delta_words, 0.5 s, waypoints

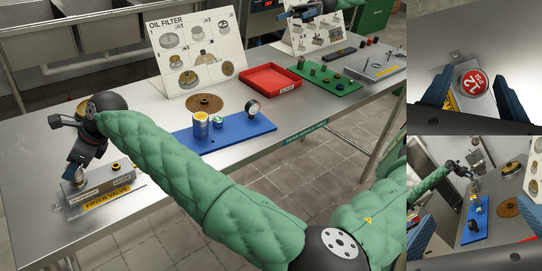R 339 377 1190, -79 7 -61, -56 31 77, 110. L -326 543 545, -59 81 0, 0 -1 100, 54. Base. Camera 657, 0 63 78, 100 -1 0

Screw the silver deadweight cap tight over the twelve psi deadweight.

R right 1 tipaway 0 L right 56 up 50 away 18 tipaway 10 ccw 12 tipleft 4 B500500500
